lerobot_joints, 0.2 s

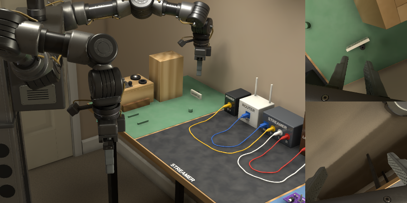R joints 19 129 -28 112 -70 32 101, 259 -627 1072, 0 0 -100, 0 100 0, 110. L joints 102 4 -133 37 -74 41 111, 691 239 928, -1 1 -100, 23 97 1, 30. Torso joints 685. Camera 227 -1757 1782, 12 89 -44, 99 -13 0
{"right_j1.pos": 18.5, "right_j2.pos": 129.3, "right_j3.pos": -28.2, "right_j4.pos": 111.7, "right_j5.pos": -70.4, "right_j6.pos": 32.2, "right_j7.pos": 101.4, "right_grip.pos": 100, "left_j1.pos": 102.1, "left_j2.pos": 4.1, "left_j3.pos": -133.2, "left_j4.pos": 37.2, "left_j5.pos": -73.5, "left_j6.pos": 40.6, "left_j7.pos": 110.6, "left_grip.pos": 27, "t1.pos": 684.7}

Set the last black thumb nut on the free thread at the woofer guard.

{"right_j1.pos": 18.5, "right_j2.pos": 129.2, "right_j3.pos": -28.2, "right_j4.pos": 111.7, "right_j5.pos": -70.4, "right_j6.pos": 32.2, "right_j7.pos": 101.4, "right_grip.pos": 100, "left_j1.pos": 97.8, "left_j2.pos": 5.0, "left_j3.pos": -130.4, "left_j4.pos": 32.6, "left_j5.pos": -73.7, "left_j6.pos": 37.3, "left_j7.pos": 131.8, "left_grip.pos": 27, "t1.pos": 685.0}
